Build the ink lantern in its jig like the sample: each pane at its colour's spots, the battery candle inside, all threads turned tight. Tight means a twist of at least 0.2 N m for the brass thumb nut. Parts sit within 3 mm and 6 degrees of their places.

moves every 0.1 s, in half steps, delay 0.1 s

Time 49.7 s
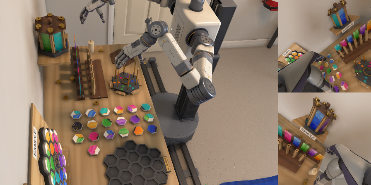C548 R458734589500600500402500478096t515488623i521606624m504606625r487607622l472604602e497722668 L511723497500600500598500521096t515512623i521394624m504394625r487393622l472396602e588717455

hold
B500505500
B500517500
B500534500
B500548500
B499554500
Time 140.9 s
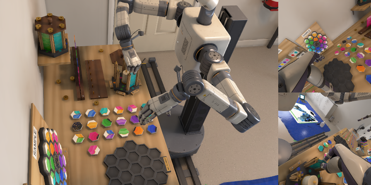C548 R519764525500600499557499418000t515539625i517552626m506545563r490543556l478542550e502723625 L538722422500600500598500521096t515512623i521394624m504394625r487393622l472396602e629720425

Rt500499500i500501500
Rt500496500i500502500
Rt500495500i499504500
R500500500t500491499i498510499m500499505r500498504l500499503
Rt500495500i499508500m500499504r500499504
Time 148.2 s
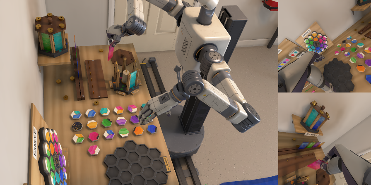C548 R488731540492599514420485558000t515538625i517551625m507545562r490543556l478542551e515681601 L538723422500600500598500521096t515512623i521394624m504394625r487393622l472396602e629720425

R550494513500534496500e537458479
R528508506500524496500e520482484
R511514502500514496500
R501512502
hold
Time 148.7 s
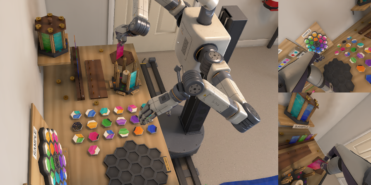C548 R499731543499599516437487577000t515538625i517551625m507545562r490543556l478542551e522672596 L538722422500600500598500521096t515512623i521394624m504394625r487393622l472396602e629720425

hold
R502500499
hold
hold
Rt503511496i501498498
hold
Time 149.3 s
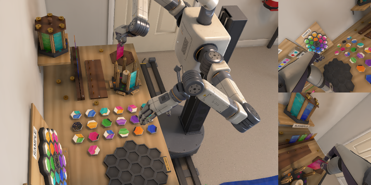C548 R499731543499599516437487577000t515538625i517551625m507545562r490543556l478542551e522672596 L538723422500600500598500521096t515512623i521394624m504394625r487393622l472396602e629720425

hold
R500500500497504499500
R499500503494508496500e505492502
R500500504493510494500
R500498504493510494500e510486503
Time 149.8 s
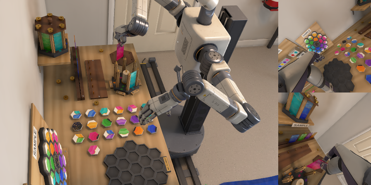C548 R499732543501599515439489578000t515538624i517551625m507545562r490543556l478542551e522672597 L538723422500600500598500521096t515512623i521394624m504394625r487393622l472396602e629720425

R500498504496510495500
R499498503496508495500e511486502
R501500502497506497500
hold
hold
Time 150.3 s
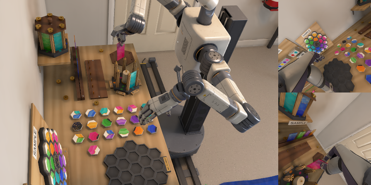C548 R499731544506599510445495583000t515538624i517551625m507545562r490543556l478542551e524669597 L538723422500600500598500521096t515512623i521394624m504394625r487393622l472396602e629720425

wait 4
R501502502e504494500
R501504504e508490499
R503508503e506492500
R503512501
R500516500
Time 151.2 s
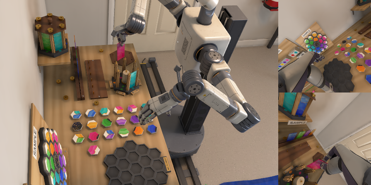C548 R499732544506599510445495583000t515538624i517551625m507545562r490543556l478542551e525668597 L538722422500600500598500521096t515512623i521394624m504394625r487393622l472396602e629720425

R498516501
R498512501
R500508500
R502506499
R502506499
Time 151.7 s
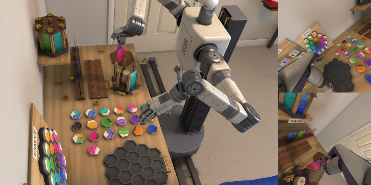C548 R499735544506599510445495583000t515538624i517551625m507545562r490543556l478542551e524669597 L538723422500600500598500521096t515512623i521394624m504394625r487393622l472396602e630720425

R499504498
R497502499
hold
hold
hold
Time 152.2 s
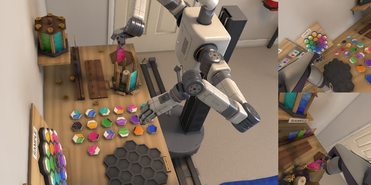C548 R499736544506599510445495583000t515538624i517551625m507545562r490543556l478542551e524670597 L538722422500600500598500521096t515512623i521394624m504394625r487393622l472396602e630720425

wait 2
R499500498
R499500498500498500500
R500502500
R500504500
R500506500
R500506500
R500504500t504511497i500498498
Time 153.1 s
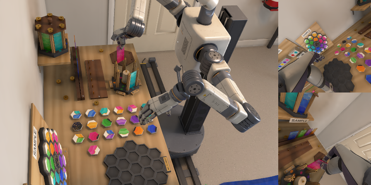C548 R499737544506599510444495583000t515538624i517551625m507545562r490543556l478542551e524670597 L538722422500600500598500521096t515512623i521394624m504394625r487393622l472396602e630720425

hold
hold
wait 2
R504508505498500505500
R510518509493498509500
R513528510491498510500
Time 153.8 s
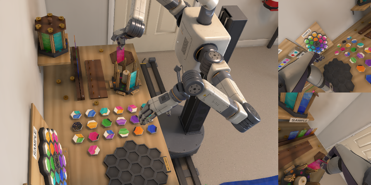C548 R499738544505599510444495583000t516538625i517551625m507545562r490543556l478542551e523670597 L538723422500600500598500521096t515512623i521394624m504394625r487393622l472396602e630720425

R509538507492498507500
R504558505
R501572502e484524487
R500580500e484530480
R499576498e482534481
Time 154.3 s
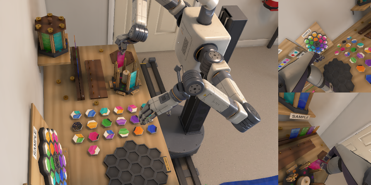C548 R501749546500600505443496582000t516538625i517551625m507545562r490543556l478542551e521672598 L538722422500600500598500521096t515512623i521394624m504394625r487393622l472396602e630720425

R500564500e475542490
R501552502t502512496i500498498
R500540500
R500526500t502509497i500498499e485526499
R502512499t501503499i500499500
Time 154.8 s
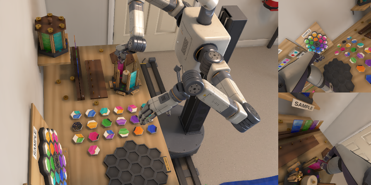C548 R501765546500600505443496582000t516538625i517551625m507545562r490543556l478542551e516681595 L537722422500600500598500521096t515512623i521394624m504394625r487393622l472396602e629720425

Rt501499500i500501500
Rt501497500i500503501
R500500500t501495500i500505501
Rt500491499i498518501m500499505r500498504l500498504
Rt499493500i498513500m500499506l500499503
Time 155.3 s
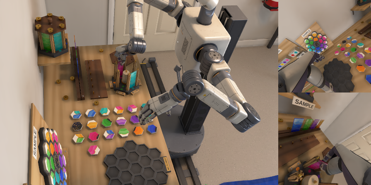C548 R501766546500600505443496582000t516535625i517553626m507545562r490543556l478542551e515683596 L538722422500600500598500521096t515512623i521394624m504394625r487393622l472396602e629720425

Rt499500500i499507499m500501507r500498507l501498506
Ri500499499m500500506l501499503
Rm499500505l500500502
Rm499499504r500500502l500500502
Rr500500502l501499502
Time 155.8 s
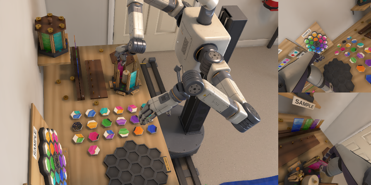C548 R501766546500600505443496582007t515532625i516562626m507544572r490541563l479539556e515683596 L538722422500600500598500521096t515512623i521394624m504394625r487393622l472396602e629720425

Rr500500502l501499503
Rm500500501
Rr500499501
hold
R500490500
R500474500
R500458500500498500500t500501500i500499500
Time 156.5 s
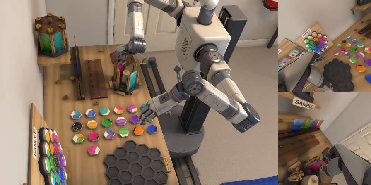C548 R501765546500600505443496582006t515532625i516562626m506543574r490540566l479539559e515683596 L538723422500600500598500521096t515512623i521394624m504394625r487393622l472396602e629720425

R498454501501496502500
R485462499503484503500
R463476497507468506500
R433490494511450511500
R410500494512438515500e499494520
